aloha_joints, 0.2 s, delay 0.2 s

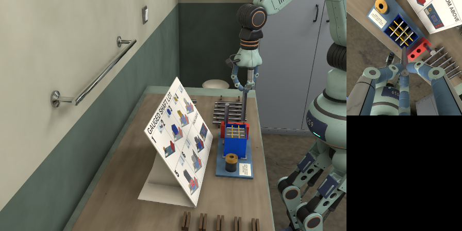R joints -12 10 103 -2 59 107, 435 86 273, 0 -1 -100, -8 -100 1, 10, tips 0 -11 146, 11 6 146, -12 7 146. Torso joints 280. Base. Camera 873 1107 750, -15 -87 -47, -98 18 -3
[-0.202, 0.183, 1.798, -0.038, 1.031, 1.868, 0.07, 0.000, -0.011, 0.146, 0.011, 0.006, 0.146, -0.012, 0.007, 0.146, 0.280, 0.000, 0.000, 0.000]

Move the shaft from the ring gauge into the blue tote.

[-0.204, 0.240, 1.887, -0.044, 0.867, 1.880, 0.06, 0.000, 0.008, 0.135, -0.014, -0.007, 0.128, 0.013, -0.007, 0.128, 0.280, 0.000, 0.000, 0.000]
